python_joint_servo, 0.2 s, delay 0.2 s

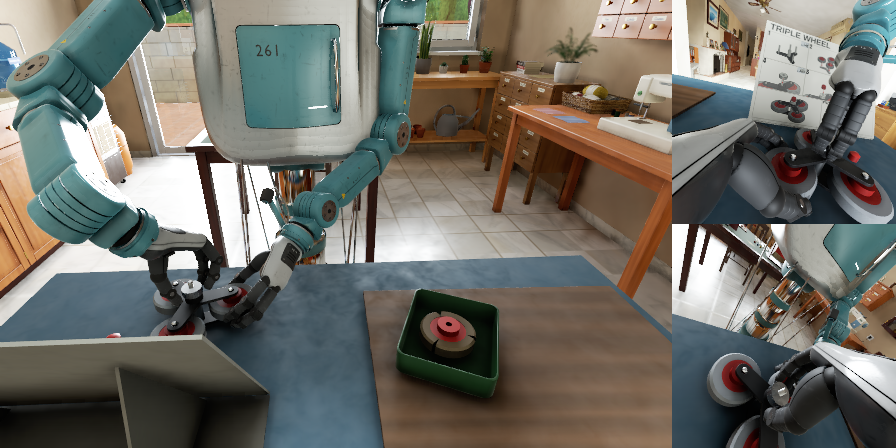R joints 55 29 -69 61 96 -88 -112, 422 -187 72, 0 1 -100, -72 69 1, 37, tips 15 21 124, 24 73 125, 6 73 125. L joints 9 -2 -45 72 -8 -15 80, 405 -128 27, 9 -82 -57, -99 -12 1, 72, tips 15 -5 124, 24 -91 126, 6 -92 125. Torso joints 414. Base. Camera 904 -17 437, -87 12 -48, 14 99 -1
right.servo_j([0.961, 0.500, -1.198, 1.063, 1.678, -1.529, -1.957])
right.gripper.move(0.037)
right.move_thumb(0.015, 0.021, 0.124)
right.move_index(0.024, 0.073, 0.125)
right.move_middle(0.006, 0.073, 0.125)
left.servo_j([0.158, -0.031, -0.783, 1.254, -0.146, -0.265, 1.401])
left.gripper.move(0.072)
left.move_thumb(0.015, -0.005, 0.124)
left.move_index(0.024, -0.091, 0.126)
left.move_middle(0.006, -0.092, 0.125)
torso.move(0.414)
base.move(0.000, 0.000, 0.000)

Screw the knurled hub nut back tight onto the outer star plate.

right.servo_j([0.963, 0.497, -1.201, 1.062, 1.673, -1.530, -1.953])
right.gripper.move(0.028)
right.move_thumb(0.015, 0.026, 0.124)
right.move_index(0.024, 0.068, 0.125)
right.move_middle(0.006, 0.068, 0.125)
left.servo_j([0.159, -0.030, -0.784, 1.256, -0.145, -0.266, 1.401])
left.gripper.move(0.057)
left.move_thumb(0.017, -0.035, 0.120)
left.move_index(0.023, -0.077, 0.126)
left.move_middle(0.006, -0.077, 0.124)
